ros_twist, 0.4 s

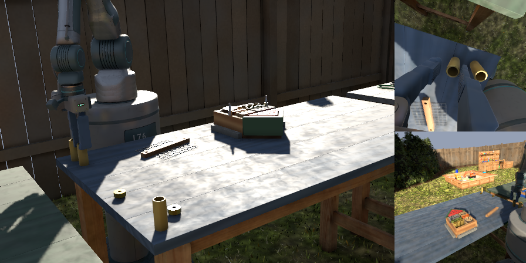R 250 -300 825, 0 0 -100, -98 21 0, 40. Base. Camera 1367 -916 1191, -68 68 -28, 71 70 -5

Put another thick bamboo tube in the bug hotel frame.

twist: {linear: {x: 0.005, y: 0.000, z: -0.007}, angular: {x: 0.00, y: 0.00, z: 0.00}}
gripper: {position: 0.040}
cmd_vel: {linear: {x: 0.000, y: 0.000}, angular: {z: 0.000}}
